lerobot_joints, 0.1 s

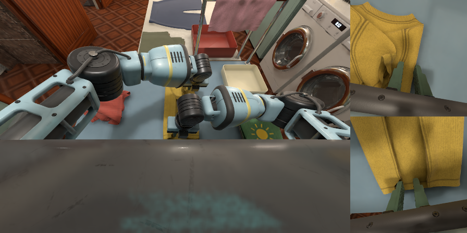R joints 86 22 -87 121 63 -88 96, 330 -14 825, -1 14 -99, 2 -99 -14, 20. L joints 107 -8 -106 62 68 -67 78, 583 -91 834, 38 -1 -93, -1 -100 0, 22. Torso joints 428. Base. Head 0 63. Camera 165 0 1317, 45 0 -89, 0 -100 0
{"right_j1.pos": 86.1, "right_j2.pos": 22.3, "right_j3.pos": -87.4, "right_j4.pos": 120.9, "right_j5.pos": 62.9, "right_j6.pos": -88.1, "right_j7.pos": 95.6, "right_grip.pos": 18, "left_j1.pos": 107.0, "left_j2.pos": -7.7, "left_j3.pos": -105.6, "left_j4.pos": 62.2, "left_j5.pos": 67.9, "left_j6.pos": -67.4, "left_j7.pos": 77.8, "left_grip.pos": 20, "t1.pos": 428.3, "forward.pos": 0.0, "left.pos": 0.0, "turn_left.pos": 0.0, "pan.pos": 0.0, "tilt.pos": 63.1}

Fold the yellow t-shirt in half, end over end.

{"right_j1.pos": 88.8, "right_j2.pos": 22.3, "right_j3.pos": -87.1, "right_j4.pos": 122.1, "right_j5.pos": 66.0, "right_j6.pos": -90.6, "right_j7.pos": 91.9, "right_grip.pos": 21, "left_j1.pos": 109.0, "left_j2.pos": -8.7, "left_j3.pos": -105.7, "left_j4.pos": 61.9, "left_j5.pos": 70.0, "left_j6.pos": -67.8, "left_j7.pos": 77.6, "left_grip.pos": 20, "t1.pos": 427.4, "forward.pos": 0.0, "left.pos": -0.1, "turn_left.pos": 0.0, "pan.pos": 0.0, "tilt.pos": 63.1}
